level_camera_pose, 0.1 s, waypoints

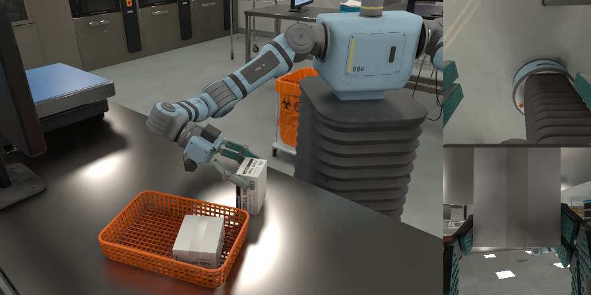R 46 446 712, 83 46 -31, 35 0 94, 77. L 651 528 614, 0 100 0, -100 0 -2, 120. Camera 529, -2 47 88, 100 3 0
R512611428583546469535500594077 L663632403500600500400500498120

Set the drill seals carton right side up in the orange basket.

R510604430580552469530510595068
